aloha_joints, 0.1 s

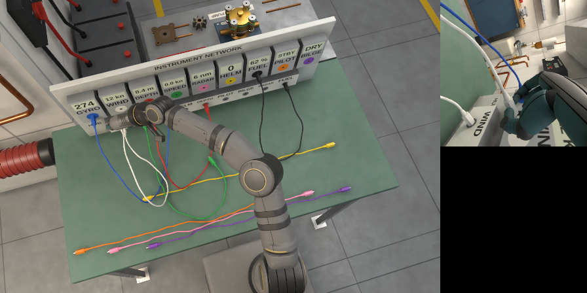R joints 10 56 60 65 -16 34 -73, 609 313 182, 46 16 -87, 0 98 17, 3, tips 15 28 91, 15 49 93, 5 38 53. Torso joints 579. Base. Camera 71 149 1181, 35 -10 -93, -29 -96 -1
[0.181, 0.981, 1.050, 1.132, -0.279, 0.599, -1.279, 0.04, 0.015, 0.028, 0.091, 0.015, 0.049, 0.093, 0.005, 0.038, 0.053, 0.579, 0.000, 0.000, 0.000]

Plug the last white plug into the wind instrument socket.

[0.132, 1.079, 1.071, 0.933, -0.275, 0.758, -1.372, 0.00, 0.015, 0.034, 0.088, 0.016, 0.042, 0.090, 0.005, 0.038, 0.053, 0.579, 0.000, 0.000, 0.000]
